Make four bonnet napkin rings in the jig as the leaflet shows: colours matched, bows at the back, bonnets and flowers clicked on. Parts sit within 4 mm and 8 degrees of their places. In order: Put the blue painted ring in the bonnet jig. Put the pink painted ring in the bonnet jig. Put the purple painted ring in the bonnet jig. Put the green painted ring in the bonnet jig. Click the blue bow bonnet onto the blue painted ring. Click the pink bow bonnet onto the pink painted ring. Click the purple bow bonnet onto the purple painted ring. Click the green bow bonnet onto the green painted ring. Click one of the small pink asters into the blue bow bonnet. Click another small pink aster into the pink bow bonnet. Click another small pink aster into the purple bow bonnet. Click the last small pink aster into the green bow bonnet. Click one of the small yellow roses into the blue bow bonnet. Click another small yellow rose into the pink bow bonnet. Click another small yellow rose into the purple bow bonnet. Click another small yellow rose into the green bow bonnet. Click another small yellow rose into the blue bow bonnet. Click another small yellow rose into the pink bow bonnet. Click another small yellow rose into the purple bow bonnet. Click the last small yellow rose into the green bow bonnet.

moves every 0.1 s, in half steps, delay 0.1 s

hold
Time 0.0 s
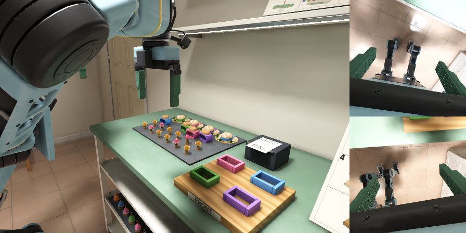C518 R491527373500600500573500432110e471490302 L413519436500600500573500431110e359491484

Le506508503
Le517522507
Le525530508
hold
hold
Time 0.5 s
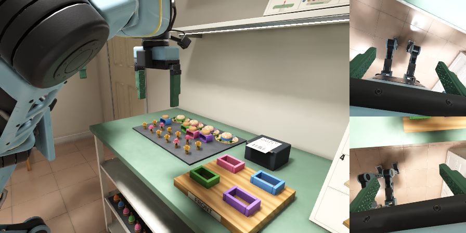C518 R491527373500600500573500432110e471490302 L413519436500600500573500431110e362494485

hold
B502501500
B509505500
B521511500
B534518500
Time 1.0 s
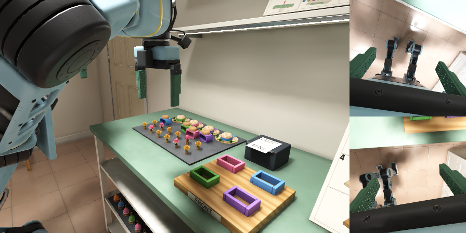C518 R492527375500600500573500432110e471490303 L414519438500600501573500431110e363495487

B544524499
B550527499
B552528499
B550527500
B544524500
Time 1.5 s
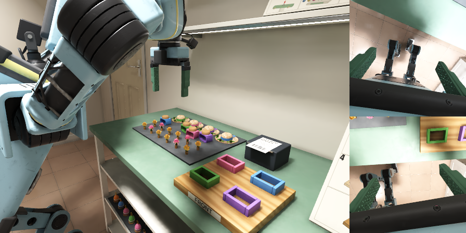C518 R499527403500600500573500432110e478490329 L421519466500600500572500431110e370495512

B535519500
B523512500
B510505500
hold
hold
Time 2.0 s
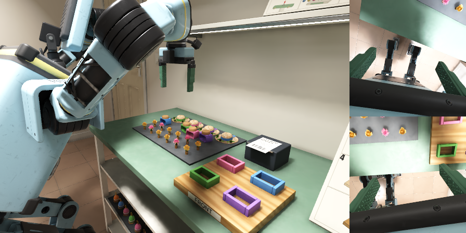C518 R504527419500600500573500432110e483490347 L426520482500600500573500431110e375495530

hold
hold
hold
hold
hold
L488510512
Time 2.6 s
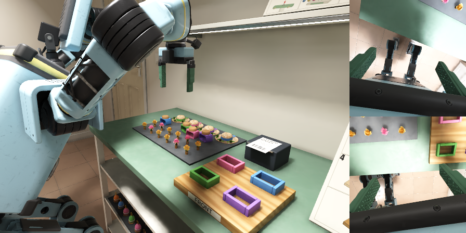C518 R503527418500600500573500432110e482490346 L425519481500600500572500431110e375495530

L474522526
L457534540
L448542549
L445546554e436536551
L445546554
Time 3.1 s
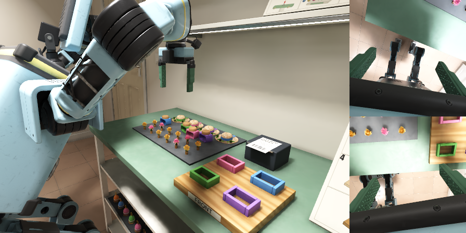C518 R503527418500600500573500432110e483490346 L417526488500600500573500431110e367501538

L443544554
L443546554
L443546556e420540532
L443546556e408522520
L445544552e408524516
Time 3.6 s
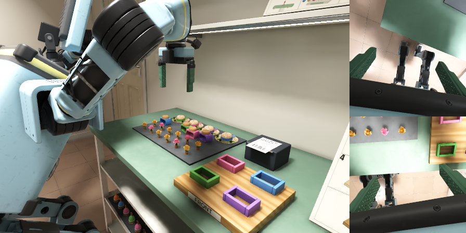C518 R503527418500600500573500432110e483490346 L402539503500600500573500431110e347512549

L448540549e421534512
L459534540e436532508
L471524528
L486512514
hold
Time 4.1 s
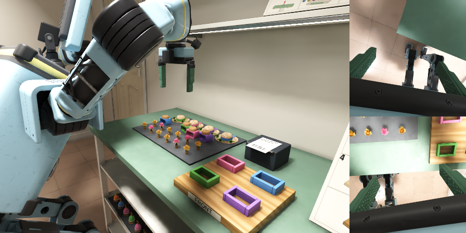C518 R503527418500600500573500432110e483490346 L390549514500600500573500431110e327519552

hold
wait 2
R502500498
R505502493502504500500
R508502487504506501500
R511504483504506501500 L500500500
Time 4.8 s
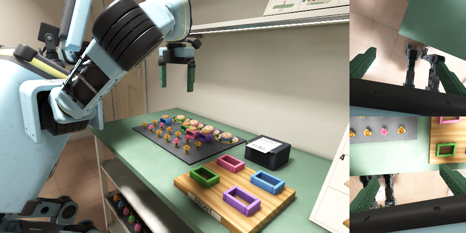C518 R504527417500600501572500431110e483491346 L389549515500600500573500431110e327520552

R511504479504508501500e495512479
R514506476506512501500e492514474
R516508472508512501500e494522471
R519512471508512501500e499530469
R521516471508514501500e499534469
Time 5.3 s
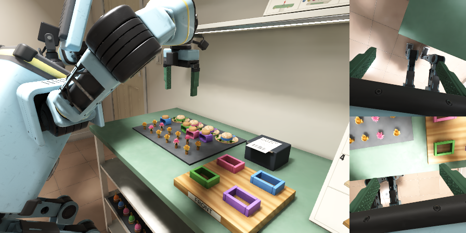C518 R507529412500600506566505425110e482496339 L389549515500600500573500431110e327520552

R519520471510516503500e499540467
R519524471510514503500e501544468
R518528474511514506500e503548470
R517532480511514506500e506554475 L500500500
R516536486511512506500e509558479
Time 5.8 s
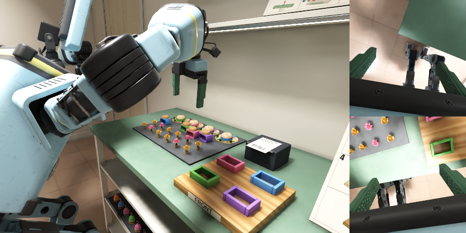C518 R513534404497599516555515418110e482507331 L389549515500600500573500431110e327520552

R513538492511510508500
R512540502511508508500
R510542512509506507500e518560499
R507542521509502507500e525566508
R503540531509500507500e526560514
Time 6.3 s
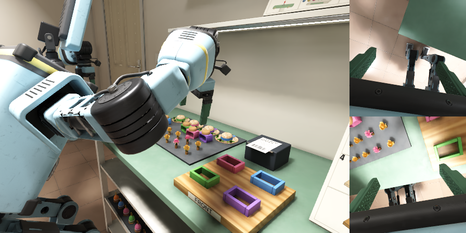C518 R516545403493596526547527416110e486523328 L389549515500600500573500431110e327520552

R500538540509500505500e529556521
R497534548507498505500e532554529
R493528558506494503500e534546540 Le500498498
R488526563504492503500e536536544
R482520566502490500500e536528552
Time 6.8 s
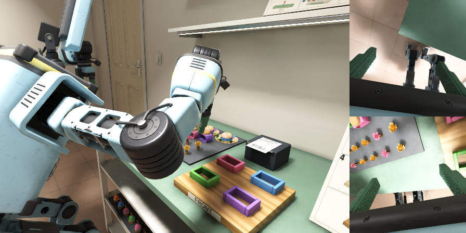C518 R516554415487593533546535419110e494538335 L389549515500600500573500431110e327520552

R477514567500488500500e534520554
R475508569498488500500e534510558
R471506568496488497500e531504559
R470502564495488495500e529498561
R469498560495488493500e525484562
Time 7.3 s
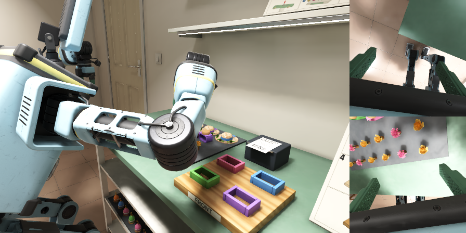C518 R510558433484594531555534424110e503543350 L389549515500600500573500431110e327520552

R469496556494490489500e521478560
R470494552494490489500e518476555
R473492546492490487500e514470551
R475490543492492487500e511464548
R476490537494494487500e507468544
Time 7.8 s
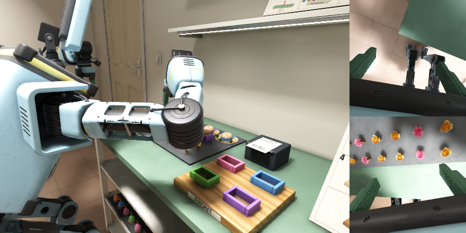C518 R502557448491597523565523428110e509537366 L389549515500600500573500431110e327520552

R479490531494494485500e504470541 Le498500500
R482490526494494485500e504466537
R484490522494496487500e499466532
R489492519494496489500e499472530
R492494515496496489500e498476526
